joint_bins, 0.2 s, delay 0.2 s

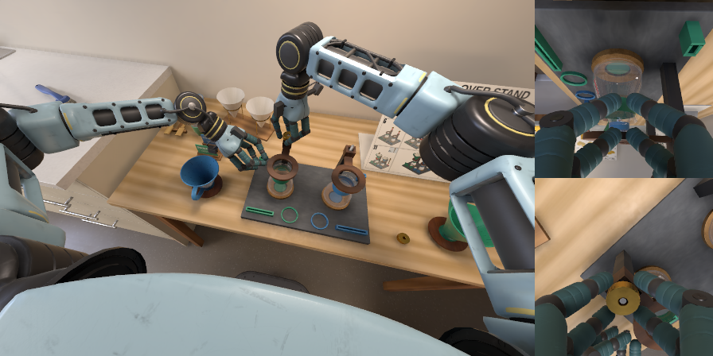R joints 93 3 -88 65 92 -93 -166, 514 34 955, 1 0 -100, -67 -74 0, 17, tips 18 -17 131, 19 17 131, -19 17 131, -19 -16 131. L joints 90 62 -104 110 -54 47 28, 440 106 907, -1 -72 -70, 100 -1 0, 3, tips 19 10 131, 19 -10 131, -19 -10 131, -19 10 131. Torso joints 651. Base. Head 12 57. Camera 122 16 1337, 53 11 -84, 20 -98 0

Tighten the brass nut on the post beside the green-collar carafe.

128 128 128 128 128 128 128 9 128 130 127 128 124 126 128 125 127 128 132 126 128 128 128 128 128 128 128 7 128 128 128 128 128 128 128 128 128 128 128 128 128 128 128 128 128 128
